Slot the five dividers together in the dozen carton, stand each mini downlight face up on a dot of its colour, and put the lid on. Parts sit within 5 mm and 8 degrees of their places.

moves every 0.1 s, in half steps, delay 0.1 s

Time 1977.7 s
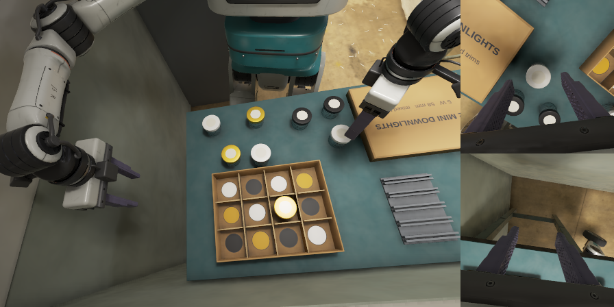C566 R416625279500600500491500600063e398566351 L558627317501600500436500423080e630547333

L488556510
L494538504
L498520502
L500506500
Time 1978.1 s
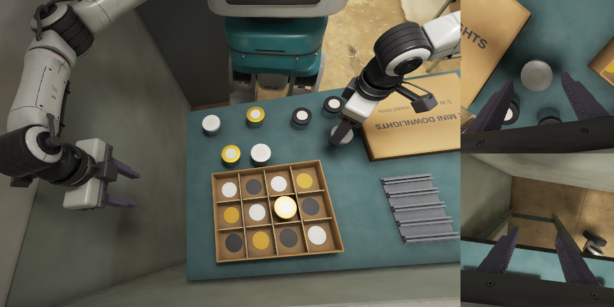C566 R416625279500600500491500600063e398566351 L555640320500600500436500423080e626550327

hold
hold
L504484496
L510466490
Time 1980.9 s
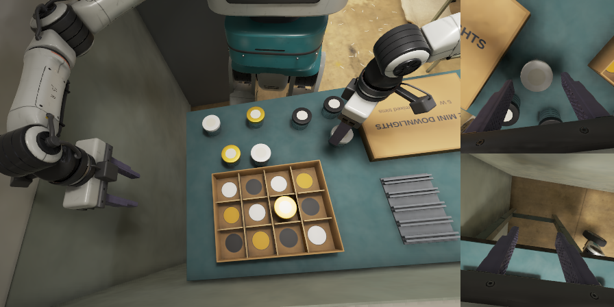C566 R416625279500600500491500600063e398566352 L555641320500600500436500423080e626550327

hold
hold
L506484496
L512466490
L518446486
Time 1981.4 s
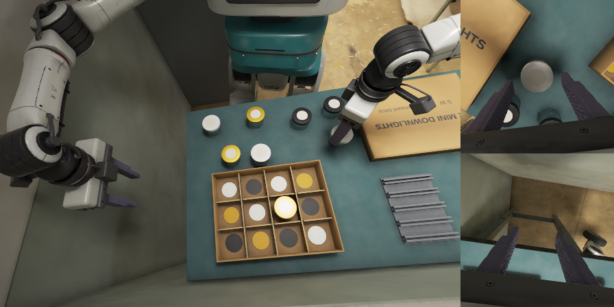C566 R416625279500600500491500600063e398566352 L555640319500600500436500423080e627551328

L522430482e521482534
L528414476e523480538
L532406473
L530412475
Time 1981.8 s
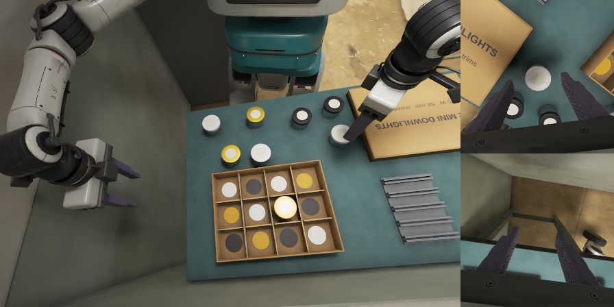C566 R416625279500600500491500600063e398566352 L560625315499600500436499423080e632548336

L526426480
L520444484
L512464490
L506482496
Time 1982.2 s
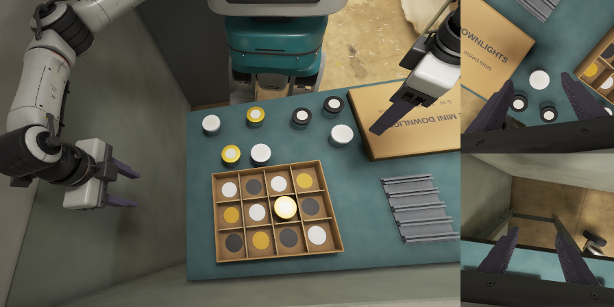C566 R416625279500600500491500600063e398566352 L566608311499600500436499423080e635547340

hold
hold
hold
L494516504
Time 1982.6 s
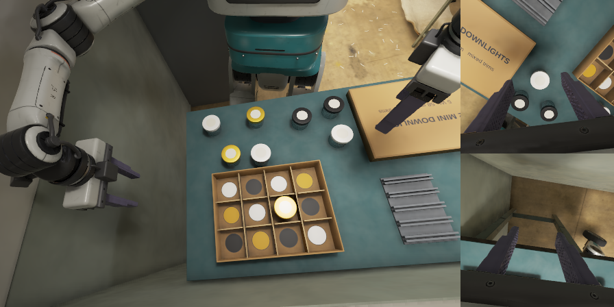C566 R416625279500600500491500600063e398566352 L566606310500600500436500423080e635546340

L486534510
L478554518e490498488
L470570525
L466584529
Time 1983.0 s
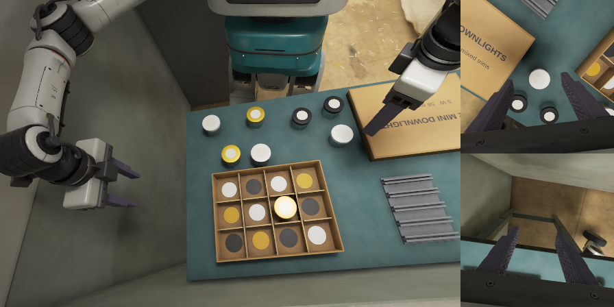C566 R416625279500600500491500600063e398566352 L563615313500600500436500423080e634546339

L465592531500500500500
L470586525
L478574518e473510466
L488556510
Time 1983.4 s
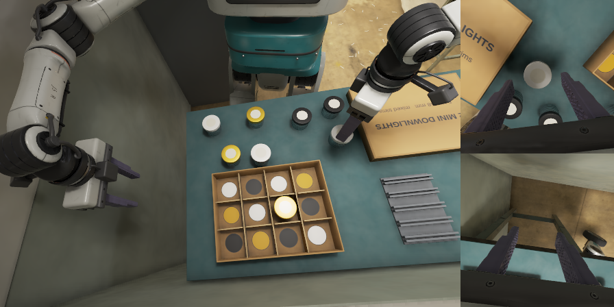C566 R416625279500600500491500600063e398566351 L556634319501600500436501423080e628548331

L496538504
L498520500e498516494
hold
L500500500
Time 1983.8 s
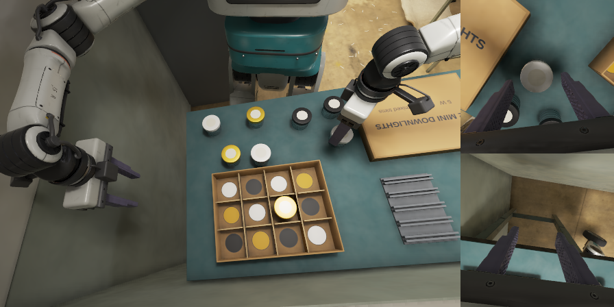C566 R416625279500600500491500600063e398566351 L555641320500600500436500423080e626551327

hold
L502496500
L506484496
L510468492
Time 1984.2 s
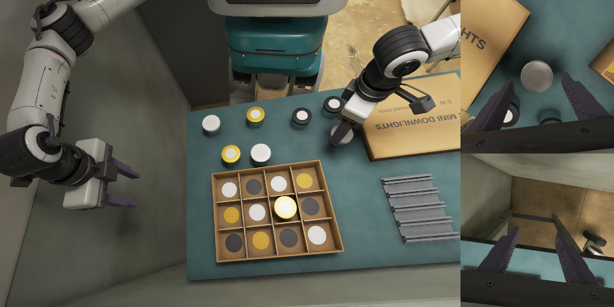C566 R416625279500600500491500600063e398566352 L555640320500600500436500423080e626551327

L518448486
L524430480
L528414476
L530406473
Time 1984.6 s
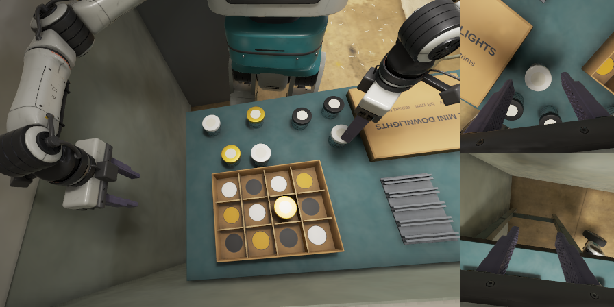C566 R416625279500600500491500600063e398566351 L559627316500600500436500423080e631550333

L530412475e514484528
L526426480e508484520
L520446486e504488512
L512464490
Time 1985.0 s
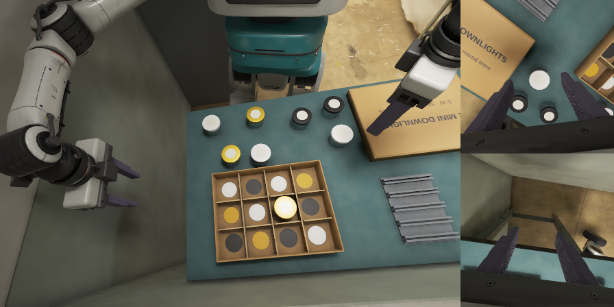C566 R416625279500600500491500600063e398566352 L565609311500600500436500423080e635547340

L506482494
hold
hold
hold
L494516506
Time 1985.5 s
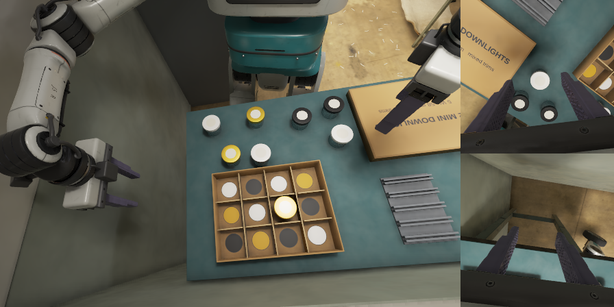C566 R416625279500600500491500600063e398566352 L566606310500600500436500423080e635546340

L486532510
L478552518
L470570525
L466586529
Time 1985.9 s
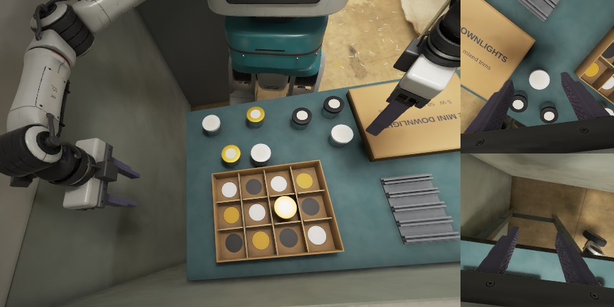C566 R416625279500600500491500600063e398566352 L564612313500600500436500423080e634547338

L464592529e475506464
L470586525500498502500e473504466
L478574518e479512470
L488556510
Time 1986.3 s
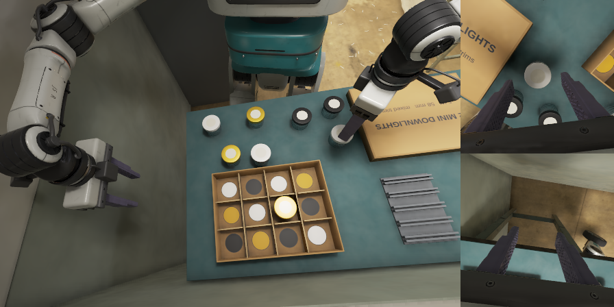C566 R416625279500600500491500600063e398566351 L557632318501600500436501423080e629548331

L494538506
L498520502
hold
hold
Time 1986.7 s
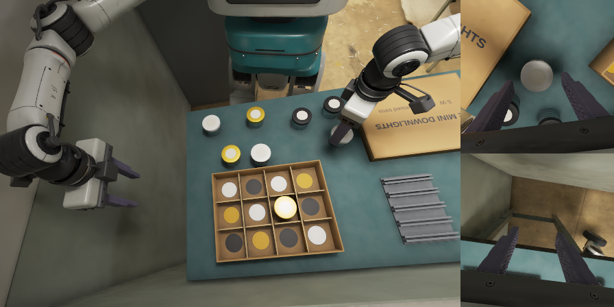C566 R416625279500600500491500600063e398566351 L555641320500600500437500423080e626551327

hold
hold
L504484494
L510466490
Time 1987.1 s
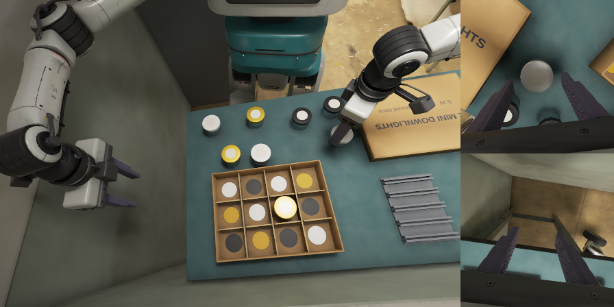C566 R416625279500600500491500600063e398566352 L555640320500600500436500423080e626551327

L518448486
L524430482
L530414475
L532406473e521482536
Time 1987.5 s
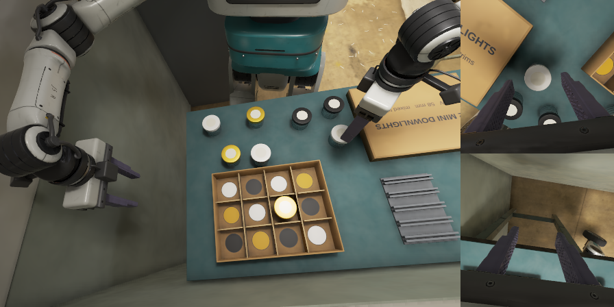C566 R416625279500600500491500600063e398566352 L559627316500600500437500423080e631550333

L530412475
L526424480
L520446486
L512464490
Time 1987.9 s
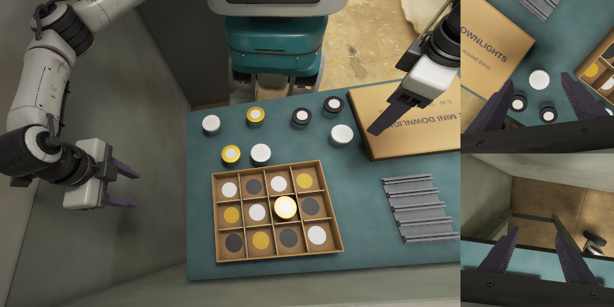C566 R416625279500600500491500600063e398566352 L565609311499600500436499423080e635547340

L506482494
hold
hold
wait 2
L494516504
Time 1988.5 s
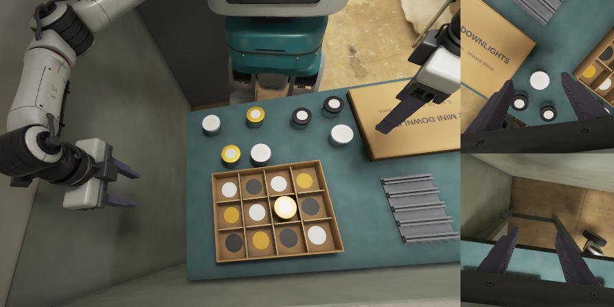C566 R416625279500600500491500600063e398566352 L566606310500600500437500423080e635546340

L486532510
L476552518
L470570525e486500480
L466586529e480502472
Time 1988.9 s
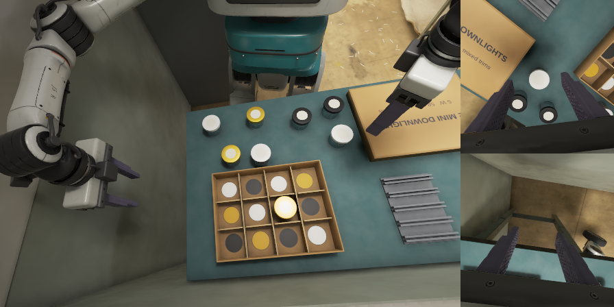C566 R416625279500600500491500600063e398566352 L564612312500600500437500423080e634547338

L464592529e475506464
L470586525
L480572518
L488556510
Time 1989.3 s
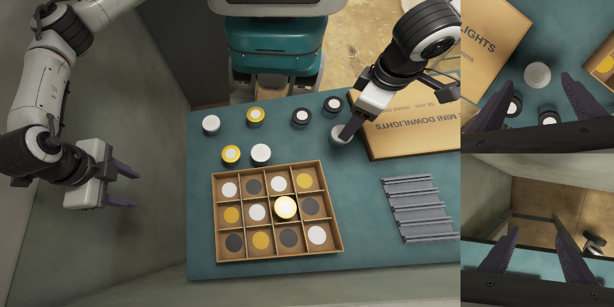C566 R416625279500600500491500600063e398566352 L556632318501600500436500423080e628548331

L494540504
L498520502
hold
L500498500500502500500
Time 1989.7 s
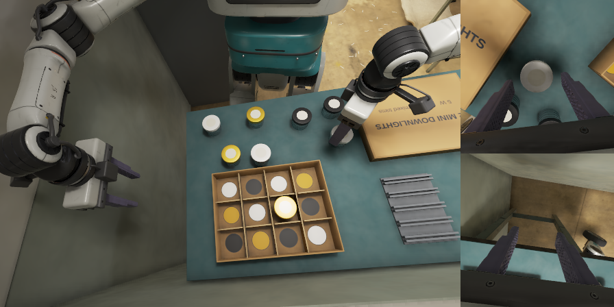C566 R416625279500600500491500600063e398566351 L555641320500600500437500423080e626551327

hold
hold
L504486496
L512468490
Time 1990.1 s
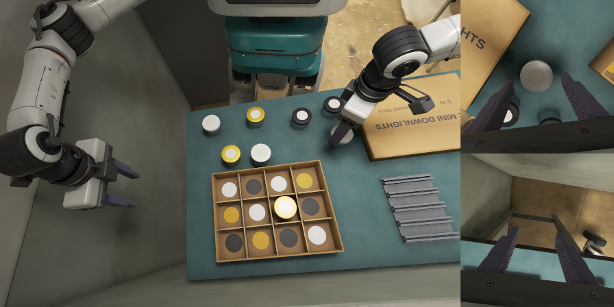C566 R416625279500600500491500600063e398566351 L555641320500600500436500423080e626551327

L518446486
L524430482e525484536
L530414475e525480540
L532406473
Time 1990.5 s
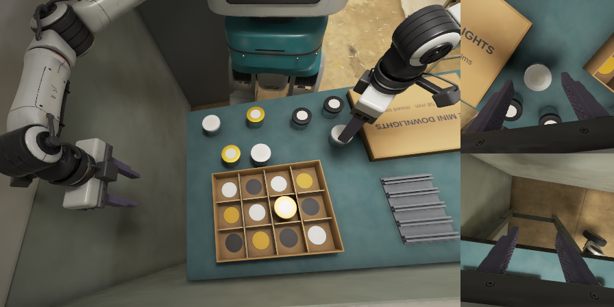C566 R416625279500600500491500600063e398566351 L558630317500600500436500423080e631549333

L528412476
L526426480
L520444484
L512464490
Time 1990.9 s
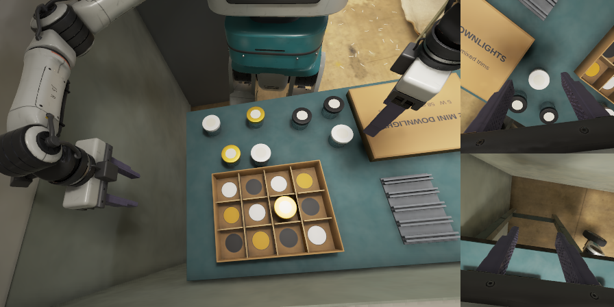C566 R416625279500600500491500600063e398566352 L565611312500600500436500423080e635547340

L506484494
hold
L500500500
hold
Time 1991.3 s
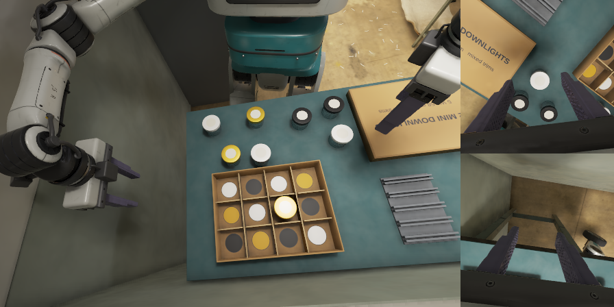C566 R416625279500600500491500600063e398566352 L566606310500600500436500423080e635546340

L498502502
L492514504
L486532510
L478554518
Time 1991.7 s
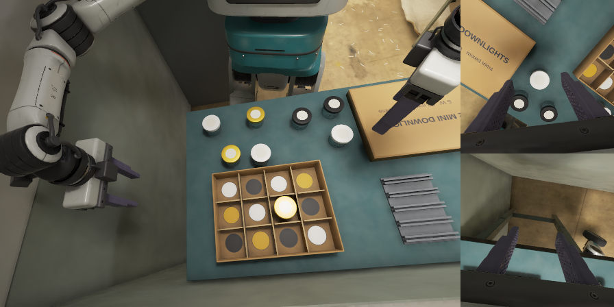C566 R416625279500600500491500600063e398566352 L565608311500600500436500423080e635546340

L472570524e488502482
L466584529e482504472
L465590531e475506464
L470586525e473510462
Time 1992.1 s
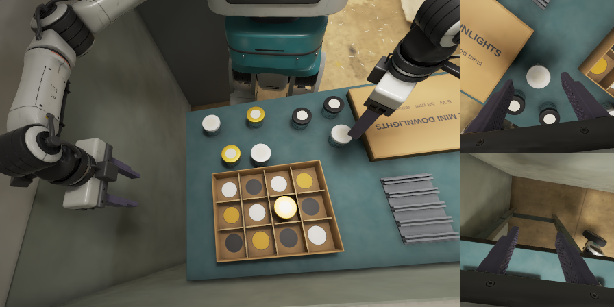C566 R416625279500600500491500600063e398566351 L559624316501600500436501423080e632547335

L480574518e477514468
L488556510
L494538504
L498520502
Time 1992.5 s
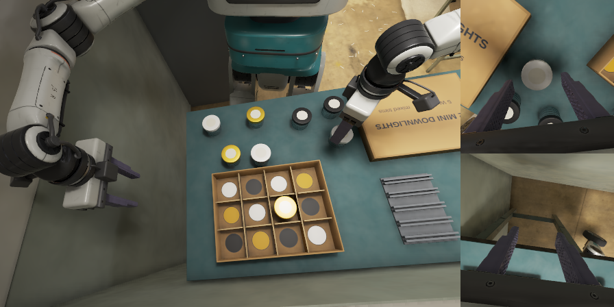C566 R416625279500600500491500600063e398566351 L555639320501600500436500423080e626549328

hold
L500500500
hold
L502498498
L506484496
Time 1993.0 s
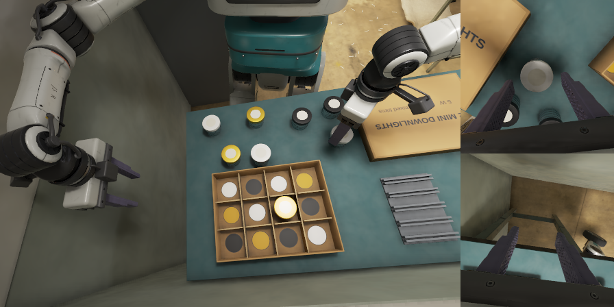C566 R416625279500600500491500600063e398566352 L555641320500600500436500423080e626551327

L510468492
L516448486
L524430480
L530414475
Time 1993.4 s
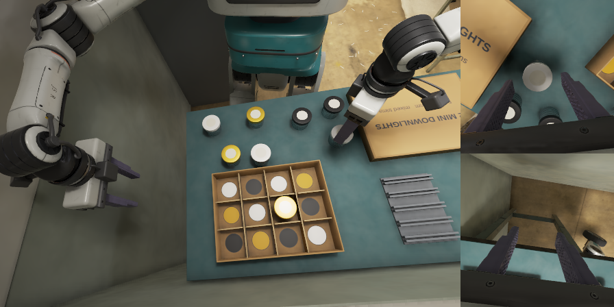C566 R416625279500600500491500600063e398566352 L557634318500600500436500423080e629550331

L532406473e521482538
L530412475
L524424480
L518444486
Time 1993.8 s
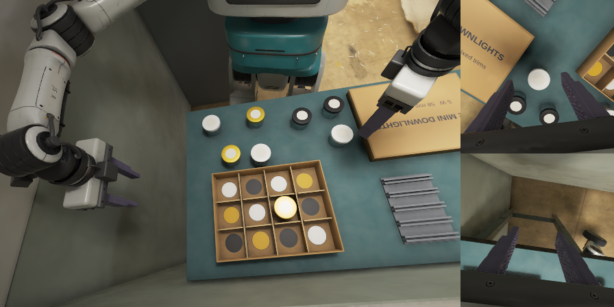C566 R416625279500600500491500600063e398566352 L563615313500600500436500423080e634547339

L514464490
L506482494
L502496498
hold
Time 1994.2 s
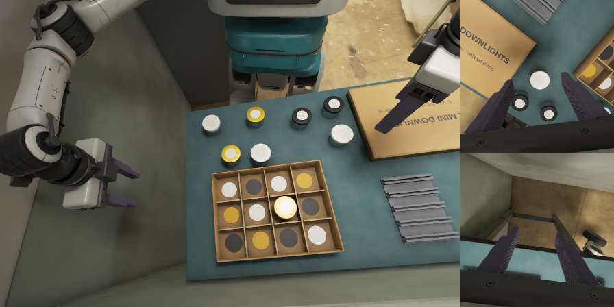C566 R416625279500600500491500600063e398566351 L566606310500600500436500423080e635546340

hold
hold
L494516504
L486532510
L478552518
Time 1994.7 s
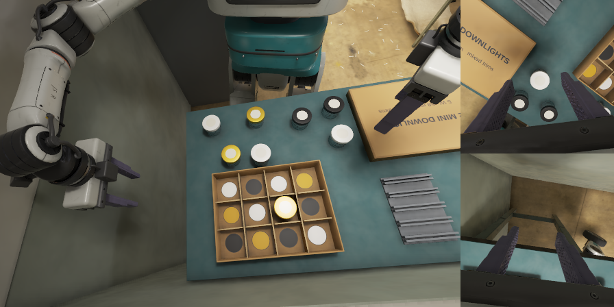C566 R416625279500600500491500600063e398566351 L566607311500600500436500423080e635546340

L470570525e488502480
L466586529e482502472
L466592529e475506464
L470586525e475512462
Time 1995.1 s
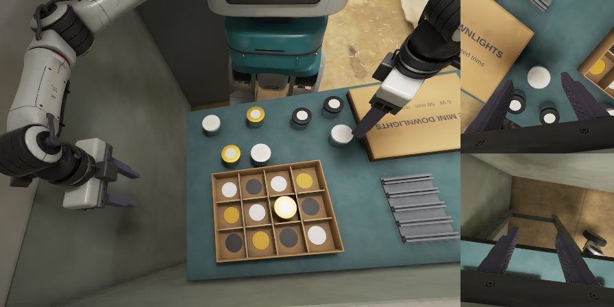C566 R416625279500600500491500600063e398566351 L560622316501600500436501423080e632547335

L478574518500498502500e477514468
L488556510
L494538504
L498518500
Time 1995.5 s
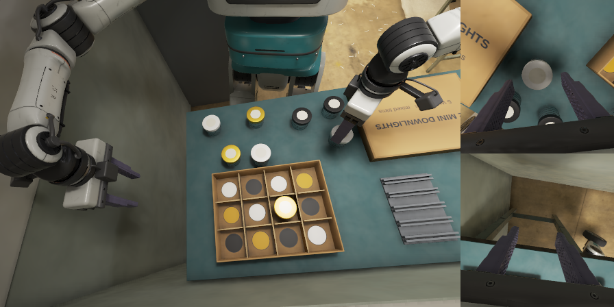C566 R416625279500600500491500600063e398566351 L555638320500600500437501423080e626549328

L500506500
hold
hold
L506484496
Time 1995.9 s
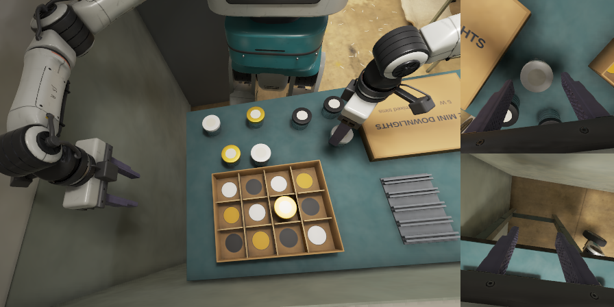C566 R416625279500600500491500600063e398566351 L555641320500600500437500423080e626550327

L512466490
L518446484
L524430482
L528414478
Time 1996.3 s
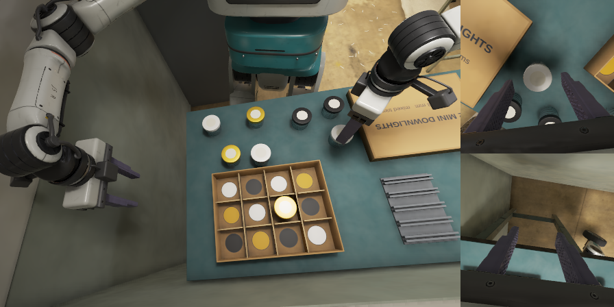C566 R416625279500600500491500600063e398566352 L558632317500600500437500423080e629549331

L530406473e519482534
L530412475e512482528
L526424480e508486520
L520446484500500498500
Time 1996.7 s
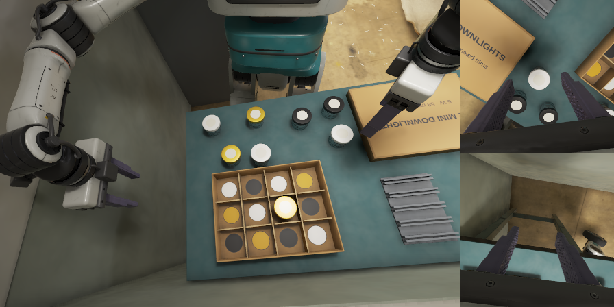C566 R416625279500600500491500600063e398566352 L564613312499600500437500423080e634547339

L512464488
L506482494
L502494498
hold
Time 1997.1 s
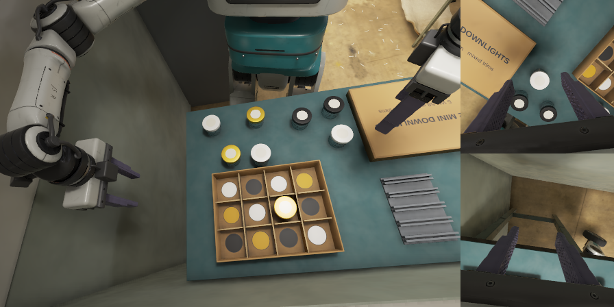C566 R416625279500600500491500600063e398566352 L566606310500600500436500423080e635545341

hold
L494516506
L486534512
L478554516
L470570523
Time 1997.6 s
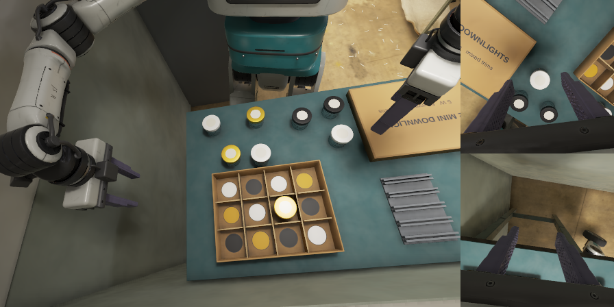C566 R416625279500600500491500600063e398566352 L565609312500600500436500423080e634546340

L466584529e484504472
L465592531e475504464
L470586525e473510462
L478574518e475514466
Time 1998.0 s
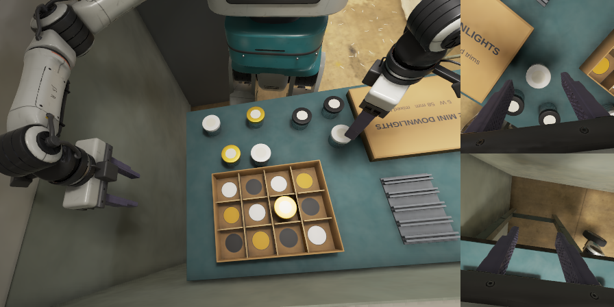C566 R416625279500600500491500600063e398566351 L558627317501600500437500423080e630547333

L488556510
L496538504
L498520500
Le502512498
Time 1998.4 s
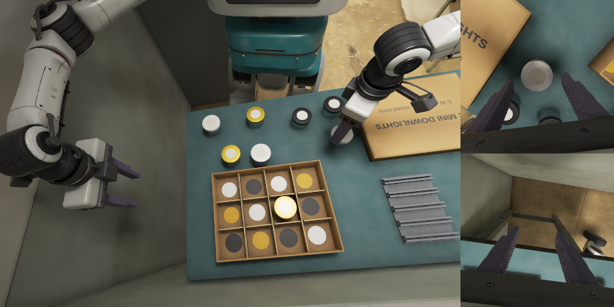C566 R416625279500600500491500600063e398566351 L555640320501600500436500423080e626550327

hold
hold
L506484496
L512466492
